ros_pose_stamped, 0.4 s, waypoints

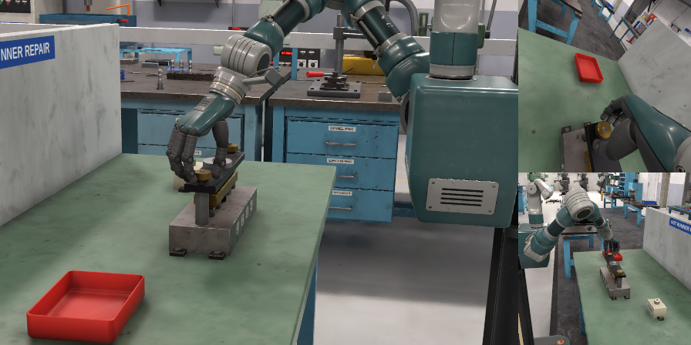R 458 10 142, -1 1 -100, 65 76 0, 38, tips 15 20 124, 21 73 125, 4 73 125, -12 74 122, -28 76 110. Base. Camera 171 1202 450, 15 -96 -24, -99 -16 2
pose: {position: {x: 0.4580, y: 0.0097, z: 0.1422}, orientation: {x: -0.345, y: -0.939, z: -0.002, w: 0.004}}
gripper: {position: 0.0377}
thumb: {thumb_x: 0.0149, thumb_y: 0.0204, thumb_z: 0.1243}
index: {index_x: 0.0210, index_y: 0.0732, index_z: 0.1252}
middle: {middle_x: 0.0036, middle_y: 0.0730, middle_z: 0.1250}
ring: {ring_x: -0.0125, ring_y: 0.0737, ring_z: 0.1219}
little: {little_x: -0.0280, little_y: 0.0756, little_z: 0.1095}
base: {forward: 0.0000, left: 0.0000, turn_left: 0.000}

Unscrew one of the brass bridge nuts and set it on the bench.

pose: {position: {x: 0.4580, y: 0.0104, z: 0.1430}, orientation: {x: -0.617, y: -0.787, z: 0.002, w: 0.006}}
thumb: {thumb_x: 0.0151, thumb_y: 0.0204, thumb_z: 0.1243}
index: {index_x: 0.0210, index_y: 0.0731, index_z: 0.1252}
middle: {middle_x: 0.0036, middle_y: 0.0725, middle_z: 0.1249}
ring: {ring_x: -0.0124, ring_y: 0.0736, ring_z: 0.1219}
base: {forward: 0.0000, left: 0.0001, turn_left: 0.001}
